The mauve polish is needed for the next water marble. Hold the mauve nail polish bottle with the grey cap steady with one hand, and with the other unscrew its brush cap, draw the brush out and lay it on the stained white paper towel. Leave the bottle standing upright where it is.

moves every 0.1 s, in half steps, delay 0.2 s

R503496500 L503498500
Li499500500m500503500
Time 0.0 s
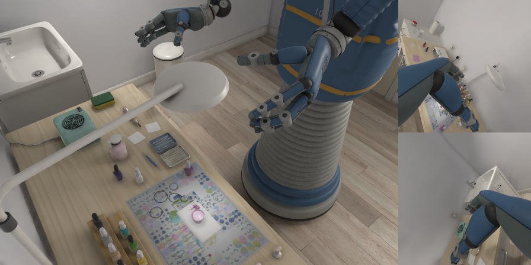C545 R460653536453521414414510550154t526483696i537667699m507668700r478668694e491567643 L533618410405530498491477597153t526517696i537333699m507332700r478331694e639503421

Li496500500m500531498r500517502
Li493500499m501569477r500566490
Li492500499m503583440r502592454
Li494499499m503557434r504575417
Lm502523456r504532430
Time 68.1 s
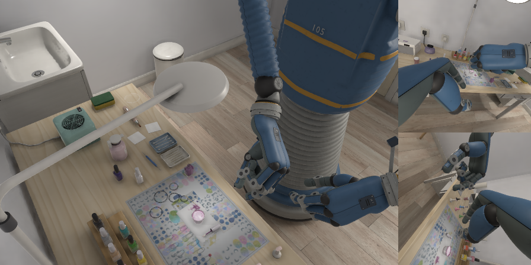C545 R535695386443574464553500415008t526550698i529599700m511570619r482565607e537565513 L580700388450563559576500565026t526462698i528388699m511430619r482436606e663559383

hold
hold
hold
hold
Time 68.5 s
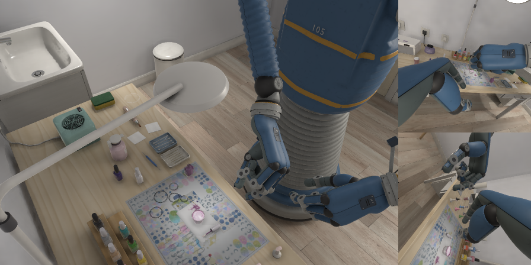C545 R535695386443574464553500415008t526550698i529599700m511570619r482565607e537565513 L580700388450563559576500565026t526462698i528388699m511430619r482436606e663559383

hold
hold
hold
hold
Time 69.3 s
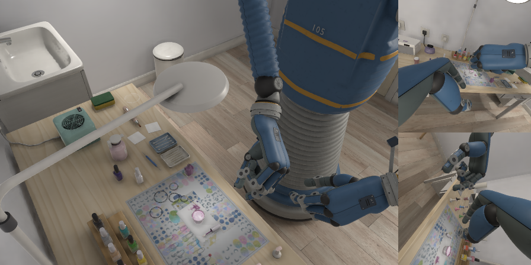C545 R535695386443574464553500415008t526550698i529599700m511570619r482565607e537565513 L580700388450563559576500565026t526462698i528388699m511430619r482436606e663559383

hold
hold
hold
hold
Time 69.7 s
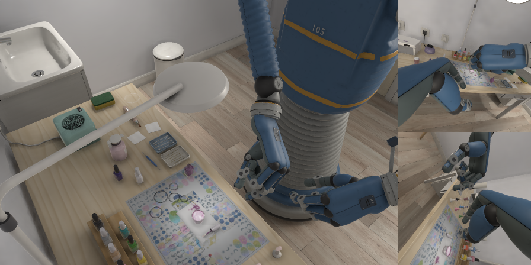C545 R535695386443574464553500415008t526550698i529599700m511570619r482565607e537565513 L580700388450563559576500565026t526462698i528388699m511430619r482436606e663559383

hold
hold
hold
hold
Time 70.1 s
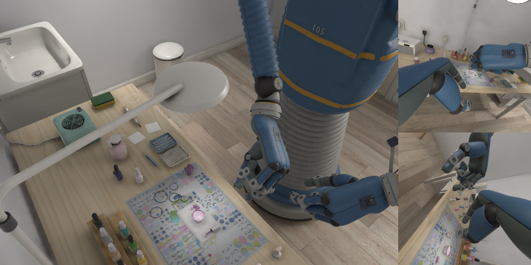C545 R535695386443574464553500415008t526550698i529599700m511570619r482565607e537565513 L580700388450563559576500565026t526462698i528388699m511430619r482436606e663559383

hold
hold
hold
hold
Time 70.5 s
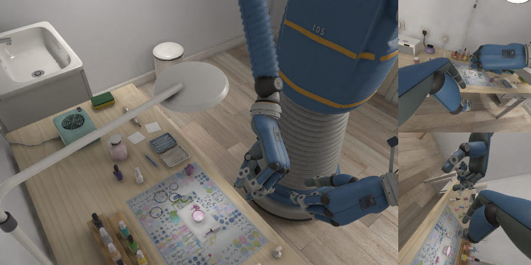C545 R535695386443574464553500415008t526550698i529599700m511570619r482565607e537565513 L580700388450563559576500565026t526462698i528388699m511430619r482436606e663559383

hold
hold
hold
hold
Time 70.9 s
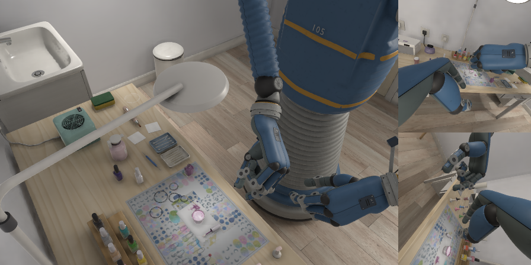C545 R535695386443574464553500415008t526550698i529599700m511570619r482565607e537565513 L580700388450563559576500565026t526462698i528388699m511430619r482436606e663559383

hold
hold
hold
hold
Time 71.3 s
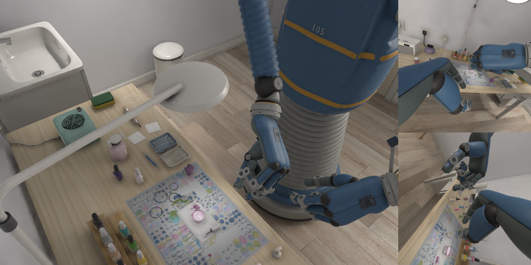C545 R535695386443574464553500415008t526550698i529599700m511570619r482565607e537565513 L580700388450563559576500565026t526462698i528388699m511430619r482436606e663559383

hold
hold
hold
hold
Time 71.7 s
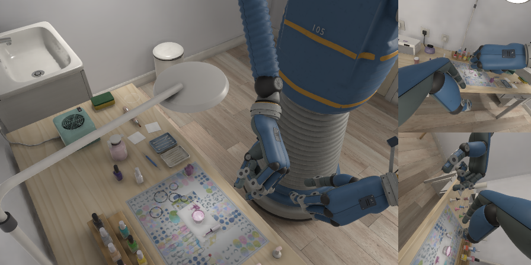C545 R535695386443574464553500415008t526550698i529599700m511570619r482565607e537565513 L580700388450563559576500565026t526462698i528388699m511430619r482436606e663559383

hold
hold
hold
hold
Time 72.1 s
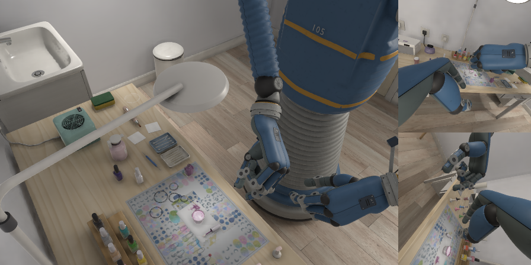C545 R535695386443574464553500415008t526550698i529599700m511570619r482565607e537565513 L580700388450563559576500565026t526462698i528388699m511430619r482436606e663559383

hold
hold
hold
hold
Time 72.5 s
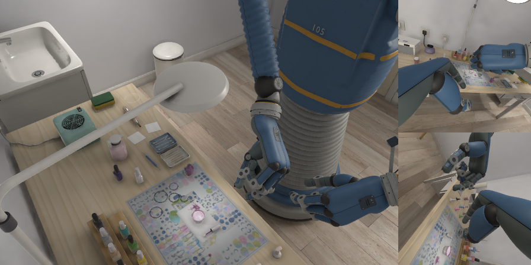C545 R535695386443574464553500415008t526550698i529599700m511570619r482565607e537565513 L580700388450563559576500565026t526462698i528388699m511430619r482436606e663559383

hold
hold
hold
hold
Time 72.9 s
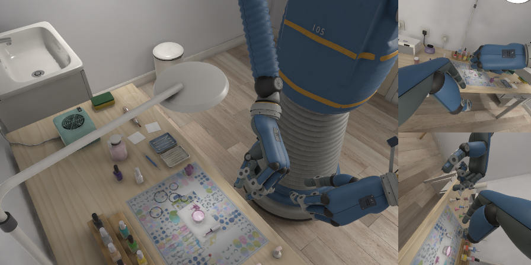C545 R535695386443574464553500415008t526550698i529599700m511570619r482565607e537565513 L580700388450563559576500565026t526462698i528388699m511430619r482436606e663559383

hold
hold
hold
hold
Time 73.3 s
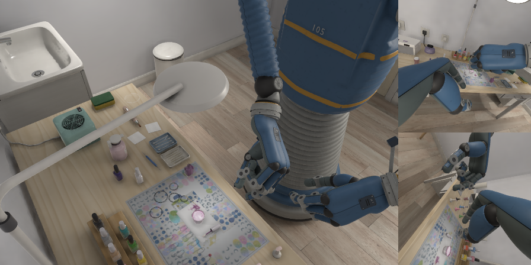C545 R535695386443574464553500415008t526550698i529599700m511570619r482565607e537565513 L580700388450563559576500565026t526462698i528388699m511430619r482436606e663559383

hold
hold
hold
hold
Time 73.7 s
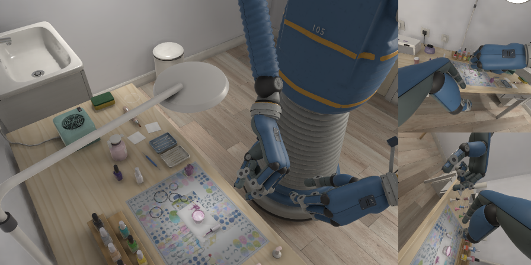C545 R535695386443574464553500415008t526550698i529599700m511570619r482565607e537565513 L580700388450563559576500565026t526462698i528388699m511430619r482436606e663559383

hold
hold
hold
hold
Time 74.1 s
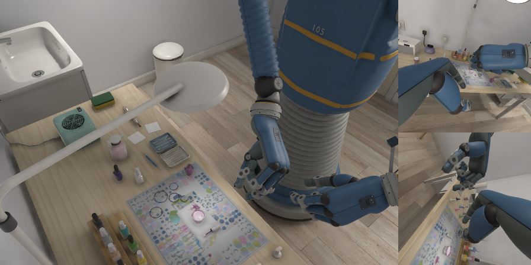C545 R535695386443574464553500415008t526550698i529599700m511570619r482565607e537565513 L580700388450563559576500565026t526462698i528388699m511430619r482436606e663559383

hold
hold
hold
hold
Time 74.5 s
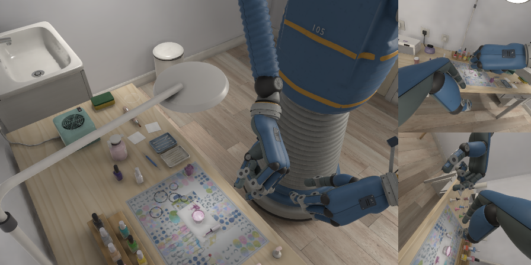C545 R535695386443574464553500415008t526550698i529599700m511570619r482565607e537565513 L580700388450563559576500565026t526462698i528388699m511430619r482436606e663559383

hold
hold
hold
hold
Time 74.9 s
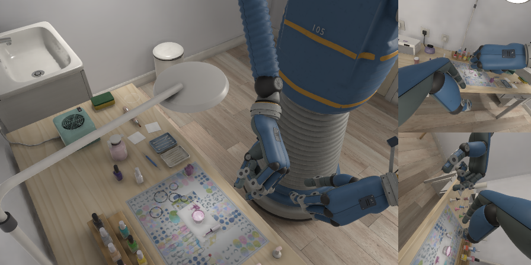C545 R535695386443574464553500415008t526550698i529599700m511570619r482565607e537565513 L580700388450563559576500565026t526462698i528388699m511430619r482436606e663559383

hold
hold
hold
hold
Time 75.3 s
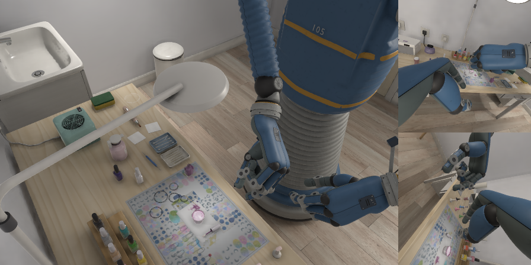C545 R535695386443574464553500415008t526550698i529599700m511570619r482565607e537565513 L580700388450563559576500565026t526462698i528388699m511430619r482436606e663559383

hold
hold
hold
hold
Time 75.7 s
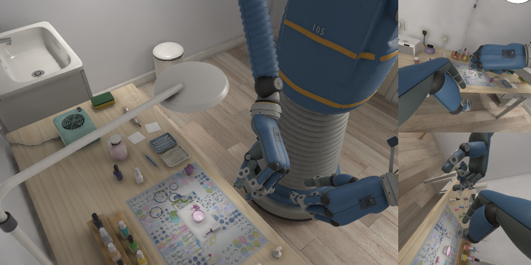C545 R535695386443574464553500415008t526550698i529599700m511570619r482565607e537565513 L580700388450563559576500565026t526462698i528388699m511430619r482436606e663559383

hold
hold
hold
hold
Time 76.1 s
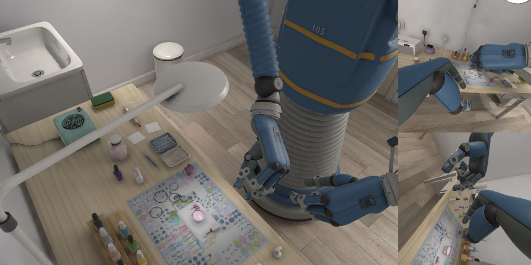C545 R535695386443574464553500415008t526550698i529599700m511570619r482565607e537565513 L580700388450563559576500565026t526462698i528388699m511430619r482436606e663559383

hold
hold
hold
hold
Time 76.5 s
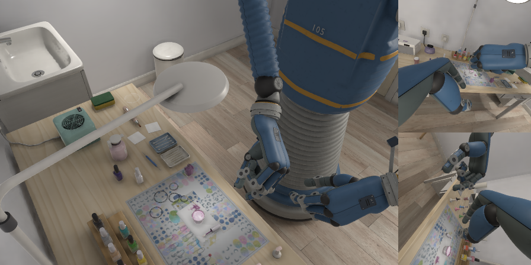C545 R535695386443574464553500415008t526550698i529599700m511570619r482565607e537565513 L580700388450563559576500565026t526462698i528388699m511430619r482436606e663559383

done
